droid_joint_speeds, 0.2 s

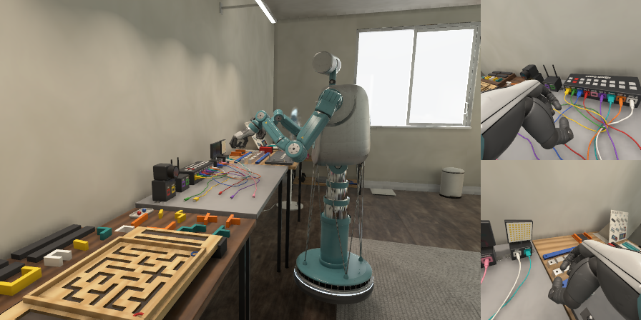R joints 32 24 -24 115 2 -98 82, 541 -236 188, 33 27 -90, 64 -76 0, 9, tips 18 30 106, 18 64 108, 6 43 74. L joints 30 20 -20 116 0 -98 77, 539 238 190, 32 -27 -91, -65 -76 0, 10, tips 17 -29 106, 17 -65 108, 7 -44 74. Torso joints 351. Base. Camera -12 1886 436, 30 -94 -18, -95 -31 0

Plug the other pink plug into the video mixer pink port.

[0.00, -0.01, -0.01, 0.02, -0.02, -0.02, 0.01, 0.91, 0.000, 0.000, 0.000, 0.000, 0.000, 0.000, 0.000, 0.000, 0.000, -0.02, 0.01, 0.02, 0.02, 0.01, 0.00, 0.00, 0.90, 0.000, 0.000, 0.000, 0.000, 0.000, 0.000, 0.000, 0.000, 0.000, 0.000, 0.036, 0.186, 0.24]
